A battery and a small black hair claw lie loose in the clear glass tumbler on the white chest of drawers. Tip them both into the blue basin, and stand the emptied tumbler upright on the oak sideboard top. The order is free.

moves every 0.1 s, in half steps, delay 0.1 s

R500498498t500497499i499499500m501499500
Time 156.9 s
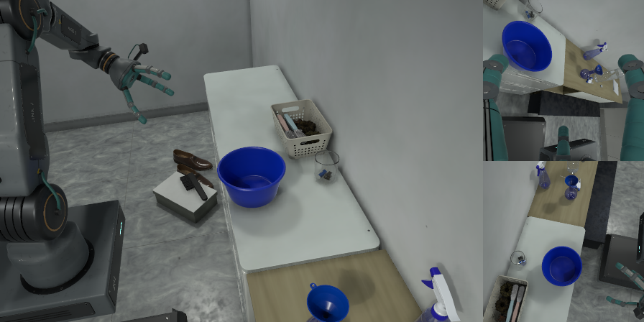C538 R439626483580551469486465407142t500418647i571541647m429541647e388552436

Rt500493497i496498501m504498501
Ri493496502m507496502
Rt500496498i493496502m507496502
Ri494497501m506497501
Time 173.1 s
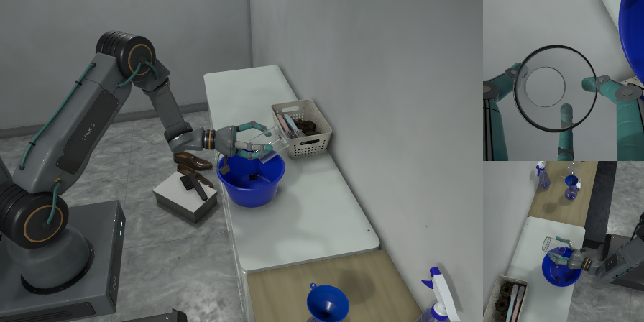C538 R513663471599512495499547588067t500441649i526521646m476520645e434583452

R519496430431496525500
R520496424431494527500
R521494418432492530500
R522492414432490530500
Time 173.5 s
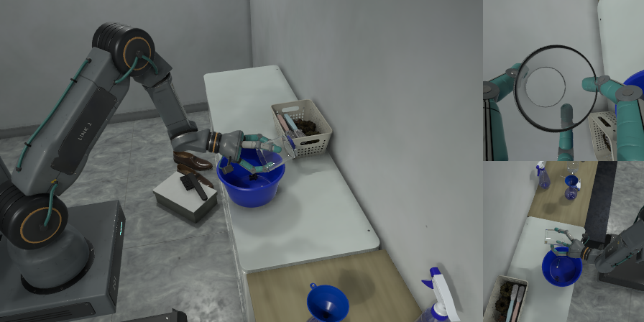C538 R517664458596525490486579559067t500441649i526521646m476520645e437576443

R522490412434486530500
R523490408436484532500
R525490407438482534500
R526490405438482534500
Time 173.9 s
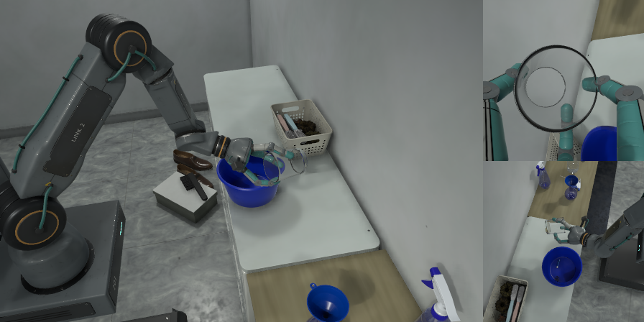C538 R521663442591538485465591521067t500441649i526521646m476520645e440568432

R528490403439478537500
R528490403439476537500
R530490404443472537500
R532494404445470538500
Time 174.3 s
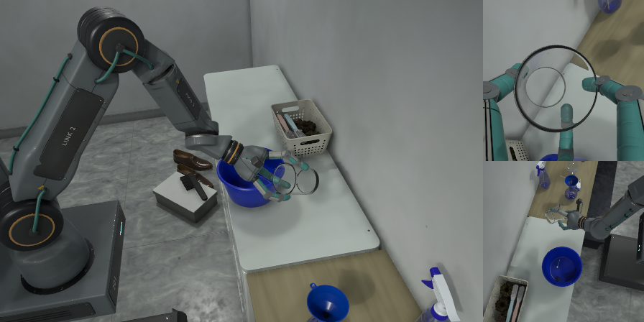C538 R526662425583552480445581480067t500441649i526522646m476520645e441561419

R532498404447468540500
R533502408447466540500
R532508412449464540500
R534516416451462541500
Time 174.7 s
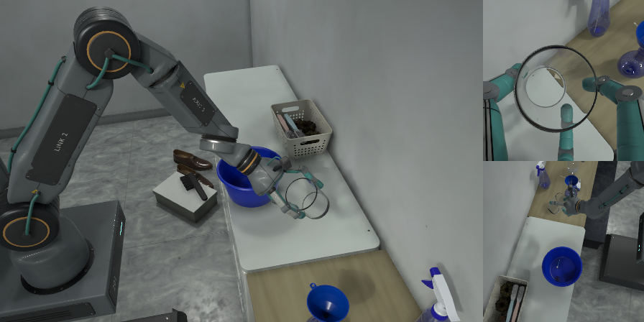C538 R532663408573564477436553444067t500441649i526521646m476520645e443558407

R533528422455458539500
R532540430457456540500
R528558442459456538500
R524574453464460535500
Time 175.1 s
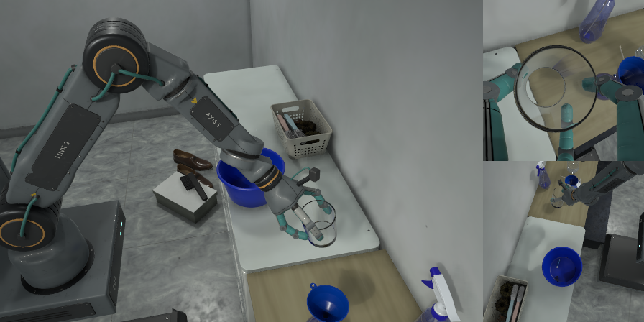C538 R538670394561574474445517418067t500441649i526521646m476520645e449561399

R518588466473468526500
R512594478483478516500
R506592489
R501584494497496504500
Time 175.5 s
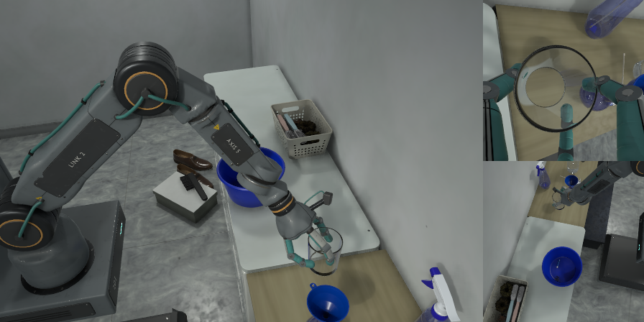C538 R541686388554579473460496408067t500441649i526521646m476520645e460571397

R498572498
R498562498
R498552500
R498542500
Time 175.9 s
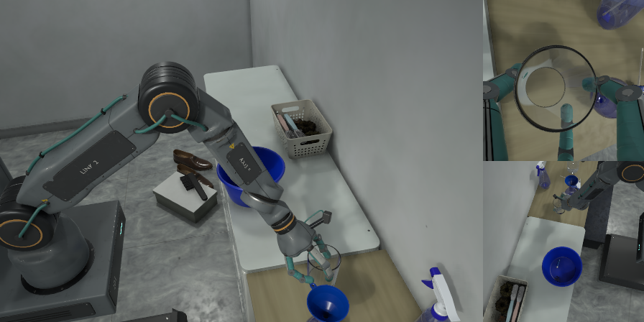C538 R541700387554580472461495408067t500441649i526521646m476520645e468581398

R498524500
hold
hold
hold
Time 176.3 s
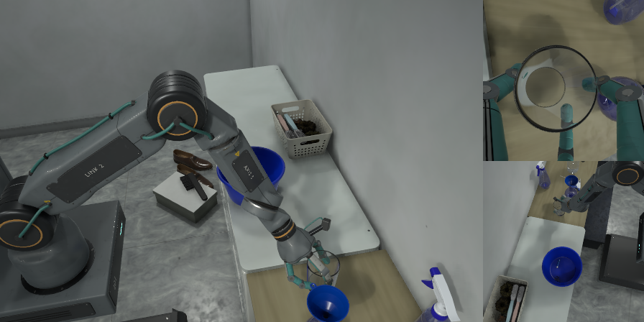C538 R541705388554580472461495408067t500441649i526521646m476520645e470586398

R498498500
R498504500
R498508500
R500510500
R498510500
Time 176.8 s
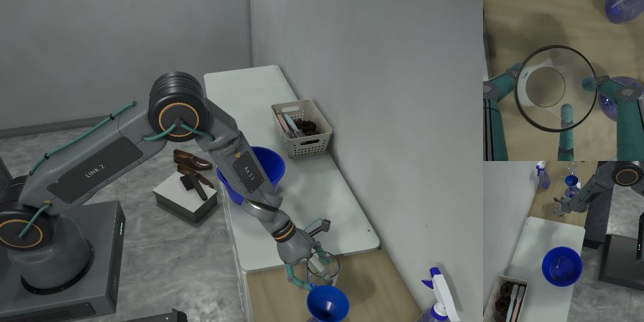C538 R541706388554580473461495408067t500441649i526521646m476520645e471586398

R498510500
R498510500
R498496500
hold
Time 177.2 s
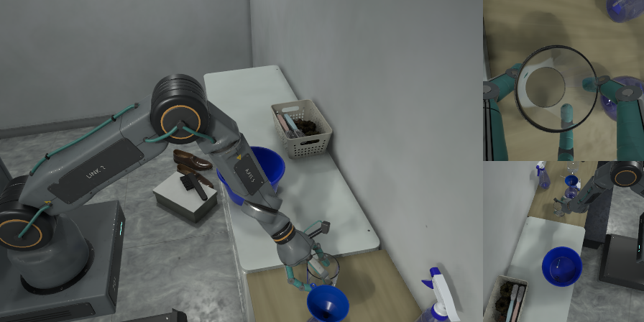C538 R541707388554580473460496408067t500441649i526522646m476520645e472588398

hold
hold
hold
hold
Rt500487498i512507500m489506500
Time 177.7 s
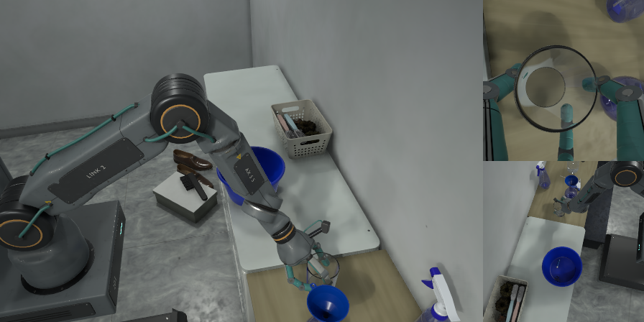C538 R541707388554580473461495408067t500441649i526522646m476520645e471587398

Rt500489499i515509502m486508502
Rt500484497i516509502m485509502
R498500498t500489498i515507500m485507501
Ri509501499m488503499
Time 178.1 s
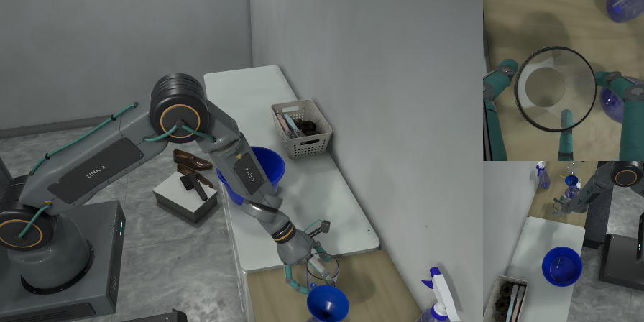C538 R541707388554580473461495408098t500427647i541530648m462528647e471587398

Rt500495500i504498499m493500499
R500498500t500496500i501497500m497498500
Rt500495499i500497500
Rt500494498
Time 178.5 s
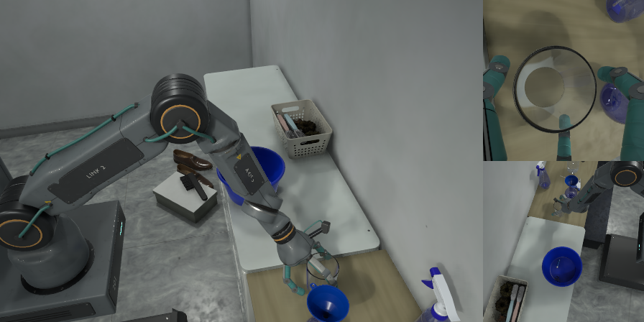C538 R541707387554580473461495408111t500419646i547529647m453528646e471587398

Rt500494498m500499500
Rt500495499
Rt500496499
Rt500495498
R496496499
